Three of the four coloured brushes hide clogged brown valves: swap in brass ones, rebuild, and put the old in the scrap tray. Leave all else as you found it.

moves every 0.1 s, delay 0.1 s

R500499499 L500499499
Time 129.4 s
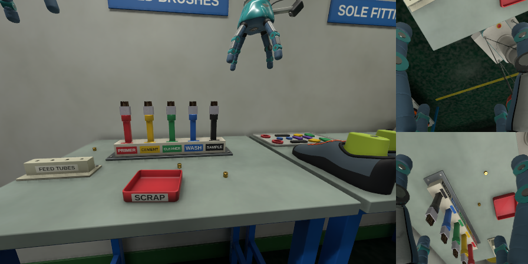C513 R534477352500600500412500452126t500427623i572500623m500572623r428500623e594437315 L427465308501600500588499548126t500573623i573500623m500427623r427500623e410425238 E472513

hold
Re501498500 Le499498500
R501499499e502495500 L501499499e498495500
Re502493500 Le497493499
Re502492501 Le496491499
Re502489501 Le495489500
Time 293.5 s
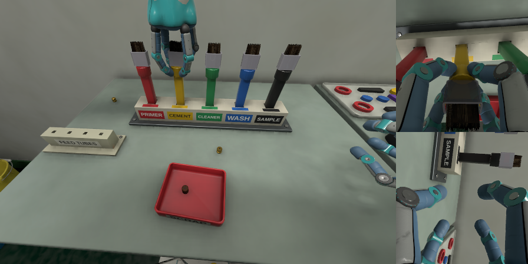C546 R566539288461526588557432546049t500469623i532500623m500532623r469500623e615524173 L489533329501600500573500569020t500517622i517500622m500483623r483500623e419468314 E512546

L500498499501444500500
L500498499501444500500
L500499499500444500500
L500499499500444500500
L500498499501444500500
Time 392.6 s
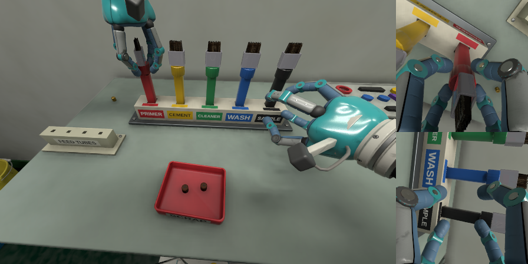C546 R537539305461526588557431545049t500469623i531500623m500531623r469500623e620525220 L470532330500600500469500405030t500521623i522500623m500478623r478500623e402464310 E512546

L500499499501475500500t500495500i496500500m500504500e502497501
L500499499501456500500t500499500i496500500m500504500r505500500
L499499500500447500500t500494497i492500496m500508496r509500496
L499499500500444500500t500482489i475500485m500525485r526500484
L500499499501444500500t500471480i463500470m500537471r537500470
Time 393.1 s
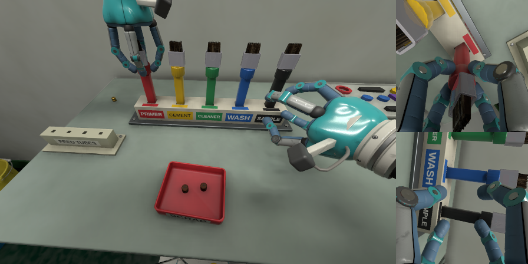C546 R537539305461526588557431545049t500469623i531500623m500531623r469500623e619525220 L470532330500600500526500403024t500519624i519500623m500481623r481500624e402464310 E512546

L500498499501443500500t500470478i461500467m500539467r539500466
L500498499501444500500
L500498499501445500500m500538468e499497500
L500498499501444499500r538500468
L500498500501444499500
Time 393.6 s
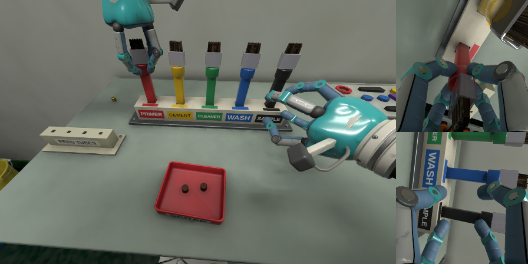C546 R536539305461526588557431546049t500469623i531500623m500531623r469500623e620525220 L470533330500600500597500474020t500516622i517500622m500482622r483500622e402464310 E512546

L500498500500445500500
L500498499500445500500
L500498499501444500500
L500498499501444500500
L500498499501444500500e500499500
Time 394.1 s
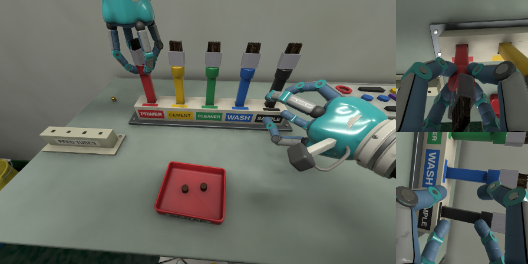C546 R536539305461526588557431546049t500469623i531500623m500531623r469500623e619525220 L470532330500600500571500570020t500516622i517500622m500482622r483500622e402465309 E512546

L500498499501445500500
L500498499501444500500
L500498499500444500500
L500498500500444500500e499498500
L499498500501444500500
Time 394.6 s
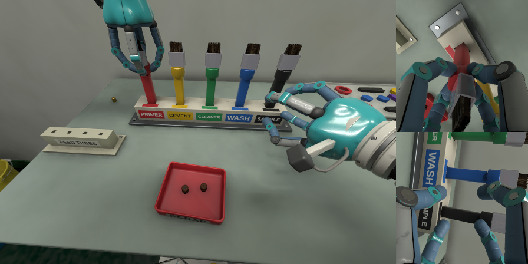C546 R537540305461526588557431546049t500469623i531500623m500531623r469500623e619525220 L470533330500600500475500597020t500516622i517500622m500482622r483500622e402466310 E512546

L499498499501445500500
L500498499501449500500
L500498499500467500500
L500498499500488500500
hold
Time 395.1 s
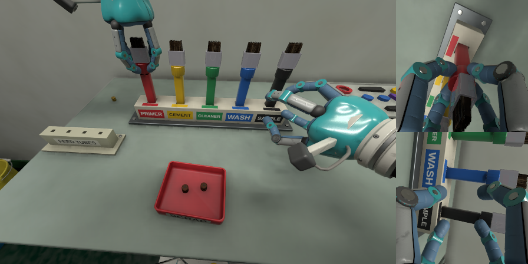C546 R537539305461526588557431545049t500469623i531500623m500531623r469500623e620525220 L470532330500600500409500541020t500516622i517500622m500482622r483500622e402465310 E512546

hold
Lt500477486i469500478m500531478r531500478
Lt500492496i488500494m500512494r512500494
Lt500501500i501500500m500499500r499500500
Lt500502500i502500500m500498500r498500500
Lt500503500i503500500m500497500r497500500
Lt500503500i503500500m500497500r497500500
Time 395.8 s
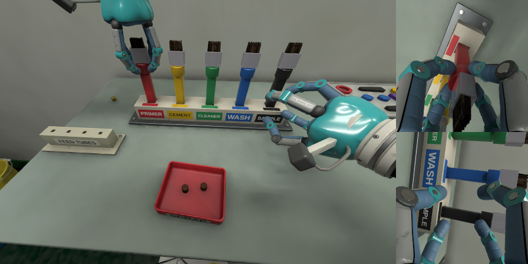C546 R537539305461526588557431546049t500469623i531500623m500531623r469500623e620525220 L470532330500600500408500539026t500519623i520500622m500480622r480500623e402465310 E512546

hold
Lt500502500i502500500r498500500
Lt500502500i502500500m500498500r498500500
Lt500502500
L500499499500504500500i502500501m500498501r498500501
L500499499500523500500t500502501
L500499499500544500500
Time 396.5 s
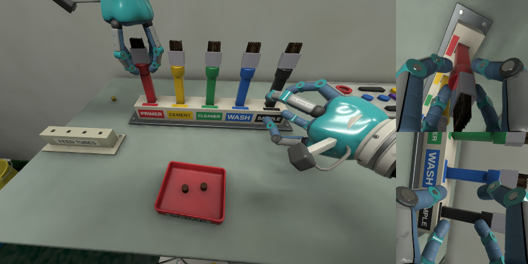C546 R536539305461526588557431546049t500469623i531500623m500531623r469500623e620525220 L470532330500600500409500541034t500523623i523500623m500476623r476500623e402465310 E512546

L500499500500554500500t500501500
L500499500499555500500
L500499499499555500500e500498500
L500499499500555500500
L500498499500556500500
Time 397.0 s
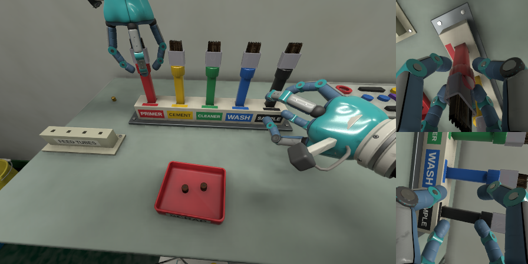C546 R537539305461526588557431545049t500469623i531500623m500531623r469500623e620525220 L470532330500600499479501598036t500525623i525500623m500475623r475500623e402465310 E512546

L499498499500555500500
L500498499500555500500
L500499500500556500500
L500499500499556500500e502497501
L500499499499556501500
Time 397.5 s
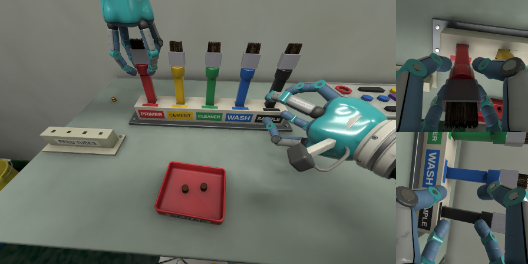C546 R537539305461526588557431546049t500469623i531500623m500531623r469500623e619525220 L470532330500600500574500568036t500525623i525500623m500475623r475500623e402465309 E512546

L500498499500556500500
L499499499500556500500
L499499499500555500500
L500499499499556500500
L500499500499556500500
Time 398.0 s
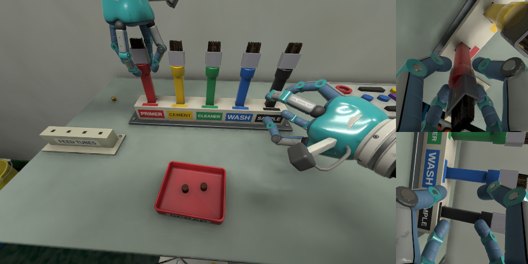C546 R537539305461526588557431545049t500469623i531500623m500531623r469500623e620525220 L470532330500600500596500471036t500525623i525500623m500475623r475500623e402464310 E512546

L500499500500556500500
L500498499500556500500e501496501
L500498499500556500500
L500498499500556500500
L499499499499556501500
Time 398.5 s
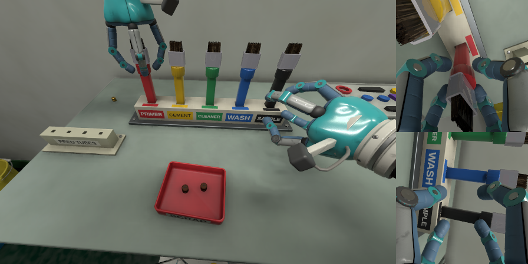C546 R537539305461526588557431545049t500469623i531500623m500531623r469500623e619525220 L470532330500600500523500403036t500525623i525500623m500475623r475500623e402464310 E512546

L499499500499555501500
L500499500500552500500
L500499499500533500500
L500499499500512500500
hold
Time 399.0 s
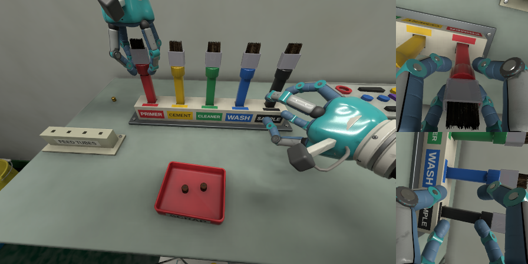C546 R537539305461526588557431546049t500469623i531500623m500531623r469500623e619525220 L470532330500600500437500422036t500525623i525500623m500475623r475500623e402464310 E512546

hold
L500498499500499500500t500496501i495500500m500505500r505500500
L499498499500498500500r506500500
L500498499500497500500t500495500i494500500m500506500r506500500
L500499500500493500500t500494500i494500500m500506500r506500500
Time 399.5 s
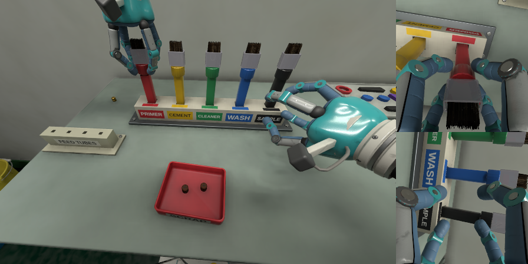C546 R536539305461526588557431545049t500469623i531500623m500531623r469500623e619525220 L470532330500600500437500423031t500522624i522500624m500478624r478500624e402464310 E512546

L500499500500474500500t500494500i494500500m500506500r506500500
L500499499500455500500t500499499i499500499m500504499r501500499
L500499499501446500500t500487493i481500490m500518490r519500490e501498501
L500499499501444500500t500476484i466500475m500533476r534500475
L500499499501445500500t500469477i458500463m500541464r542500463
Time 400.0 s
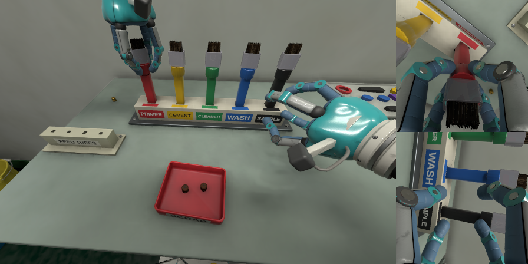C546 R537539305461526588557431545049t500469623i531500623m500531623r469500623e620525220 L470532330500600500490500401023t500519623i519500624m500482624r481500624e402464310 E512546

L500498499501444500500i459500464m500540465
L500498500501444499500i460500465
L500498500501444499500t500471479r540500465
L499498499500444500500e499498500
L500498499500445500500
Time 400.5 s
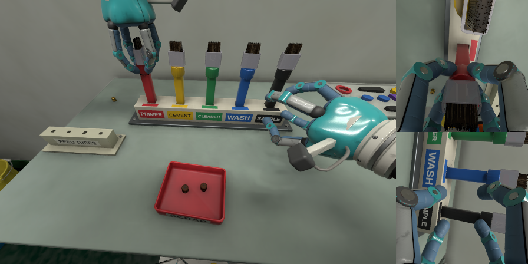C546 R537539305461526588557431545049t500469623i531500623m500531623r469500623e619525220 L470532331500600500581500441020t500517622i517500623m500483623r483500623e402465310 E512546

L500498500501443500500
L500498499501444500500
L500498499501445500500
L500498499501445500500
L500498500501444500500e499497500
